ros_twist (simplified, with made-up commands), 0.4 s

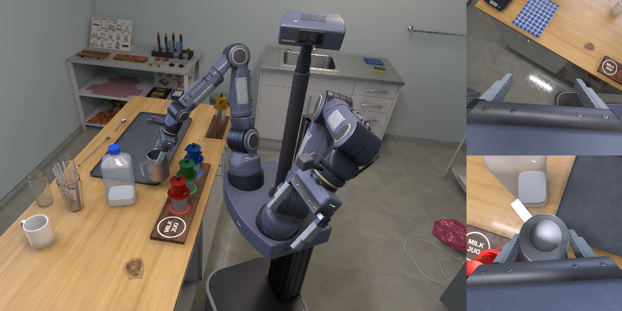R 409 -286 178, 42 -6 -91, -13 -99 0, 83. L 273 458 470, 56 -4 -83, -8 -100 0, 110. Base. Camera 600 871 992, -35 -75 -57, -92 38 6

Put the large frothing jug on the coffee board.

right_twist: {linear: {x: 0.113, y: 0.206, z: 0.000}, angular: {x: 0.01, y: 0.01, z: 0.37}}
right_gripper: {position: 0.078}
left_twist: {linear: {x: 0.001, y: 0.001, z: 0.000}, angular: {x: 0.00, y: 0.00, z: 0.00}}
left_gripper: {position: 0.110}
cmd_vel: {linear: {x: 0.000, y: 0.000}, angular: {z: 0.000}}
